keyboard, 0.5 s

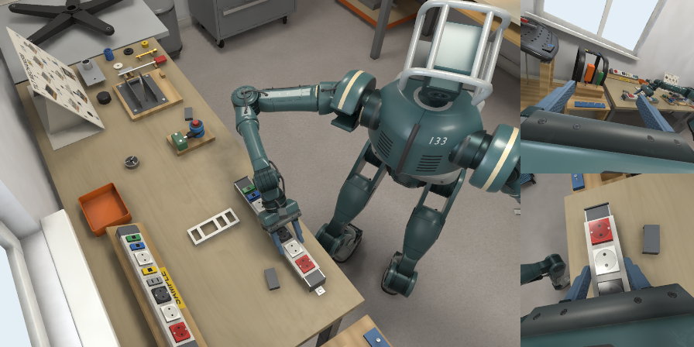R 66 1092 600, 33 78 -53, -85 0 -53, 58. L 632 857 351, -98 7 -20, -21 -15 97, 110. Base. Camera 1893, -2 78 62, 100 2 0

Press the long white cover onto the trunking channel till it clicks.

R> a1 r13 w3 x10
